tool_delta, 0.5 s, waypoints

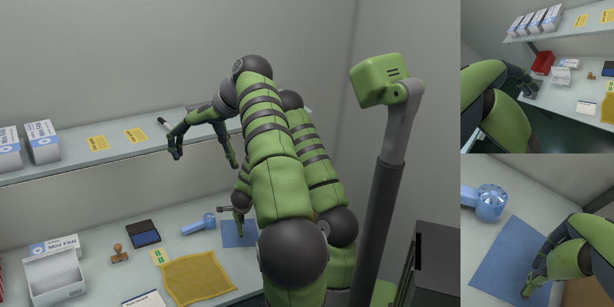R 54 1226 1393, 11 99 -4, -6 5 100, 14, tips 17 19 147, 15 64 144, 6 33 78. L -49 575 895, 0 100 0, 94 0 -34, 118, tips 15 27 141, 23 -110 144, 6 -110 144. Camera 1283, 1 53 85, 100 -1 0

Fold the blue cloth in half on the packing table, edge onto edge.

R501541503500500499499t498499499i500499500m500500503 L500500500500500500500
